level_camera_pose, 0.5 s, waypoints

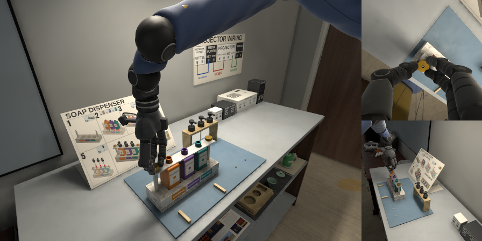R -91 354 460, 0 100 0, 22 1 98, 14, tips 0 -19 177, 15 18 178, -15 17 178. Base. Camera 1341, -1 42 91, 100 3 0
R477589365500600500522501598014t500500500i500500500m500500500 B500500500

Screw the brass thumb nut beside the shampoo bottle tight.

R477589365500600500595500532000t500521491i500486495m500487495
